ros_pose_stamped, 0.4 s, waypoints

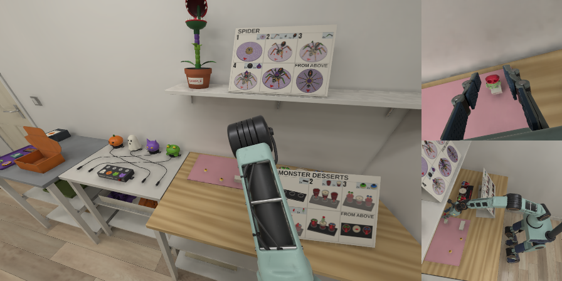R 801 -34 156, 68 -10 -72, -14 -99 0, 48. Base. Head 5 31. Camera 10 143 697, 85 7 -52, 9 -100 0
pose: {position: {x: 0.8015, y: -0.0340, z: 0.1559}, orientation: {x: 0.926, y: -0.065, z: 0.372, w: 0.026}}
gripper: {position: 0.0478}
base: {forward: 0.0000, left: 0.0000, turn_left: 0.000}
head: {pan: 0.086, tilt: 0.543}

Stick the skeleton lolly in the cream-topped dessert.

pose: {position: {x: 0.8013, y: -0.0339, z: 0.1561}, orientation: {x: 0.926, y: -0.064, z: 0.372, w: 0.026}}
gripper: {position: 0.0218}
base: {forward: 0.0000, left: -0.0001, turn_left: 0.000}
head: {pan: 0.085, tilt: 0.541}
